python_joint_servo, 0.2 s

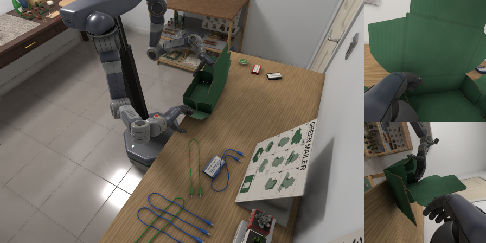R joints 49 42 -19 70 87 -107 -116, 516 -303 124, 58 43 -70, -25 90 35, 64, tips 15 7 124, 21 86 125, 4 86 125, -13 87 122, -28 89 109. L joints 34 -7 -27 116 44 -63 7, 447 66 71, 15 -75 -64, -99 -6 -16, 96, tips 19 23 117, 21 -111 121, 5 -113 121, -8 -110 120, -28 -108 100. Torso joints 631. Base. Camera 810 -815 848, -33 54 -77, 88 47 -5
right.servo_j([0.859, 0.740, -0.324, 1.217, 1.523, -1.867, -2.029])
right.gripper.move(0.064)
right.move_thumb(0.015, 0.007, 0.124)
right.move_index(0.021, 0.086, 0.125)
right.move_middle(0.004, 0.086, 0.125)
right.move_ring(-0.013, 0.087, 0.122)
right.move_little(-0.028, 0.089, 0.109)
left.servo_j([0.586, -0.115, -0.480, 2.016, 0.759, -1.095, 0.115])
left.gripper.move(0.096)
left.move_thumb(0.019, 0.023, 0.117)
left.move_index(0.021, -0.111, 0.121)
left.move_middle(0.005, -0.113, 0.121)
left.move_ring(-0.008, -0.110, 0.120)
left.move_little(-0.028, -0.108, 0.100)
torso.move(0.631)
base.move(0.000, 0.000, 0.000)

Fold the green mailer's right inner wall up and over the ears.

right.servo_j([0.838, 0.742, -0.336, 1.113, 1.507, -1.858, -2.247])
left.servo_j([0.587, -0.110, -0.480, 1.992, 0.771, -1.094, 0.115])
left.move_thumb(0.015, 0.019, 0.118)
left.move_index(0.021, -0.108, 0.122)
left.move_middle(0.005, -0.112, 0.121)
left.move_ring(-0.012, -0.108, 0.120)
left.move_little(-0.028, -0.106, 0.102)
